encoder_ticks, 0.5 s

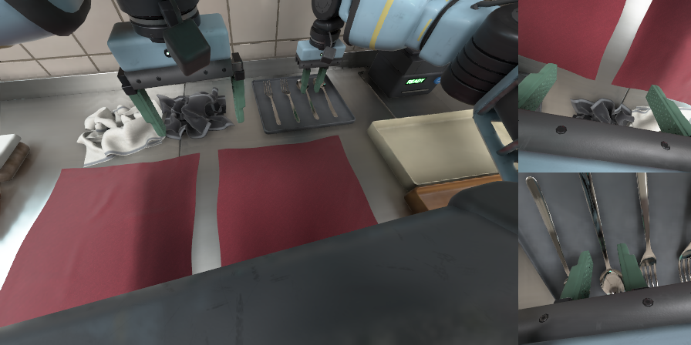R joints 125 31 -98 56 98 -88 29, 661 -295 47, 1 1 -100, 7 100 1, 32. L joints 133 15 -78 98 -74 103 -93, 432 15 188, 0 0 -100, 0 100 0, 110. Torso joints 379. Base. Head -14 57. Camera 192 -17 387, 52 -13 -84, -25 -97 0
3474,2402,928,2688,3161,1046,2377,32,3565,2219,1163,3167,1211,3224,988,110,379,0,0,2048,1886,2699

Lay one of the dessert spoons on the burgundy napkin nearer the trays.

3447,2395,930,2671,3150,1068,2368,32,3565,2219,1163,3167,1211,3224,988,110,379,0,0,2048,1886,2699
